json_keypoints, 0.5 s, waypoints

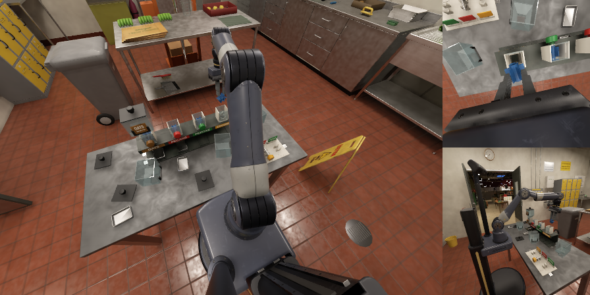R 599 -132 285, -17 7 -98, -10 99 9, 24. Base. Head -24 56. Camera 6 125 751, 51 -22 -83, -40 -92 0
{"arm": {"points": [619.0, -141.0, 403.5, 601.1, -154.0, 283.5, 596.6, -110.8, 287.4]}, "base": [0.0, 0.0, 0.000], "head": [-0.411, 0.981]}

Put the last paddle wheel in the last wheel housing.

{"arm": {"points": [600.8, -141.0, 378.0, 579.5, -148.9, 258.6, 579.8, -110.3, 262.3]}, "base": [0.0, 0.1, 0.000]}
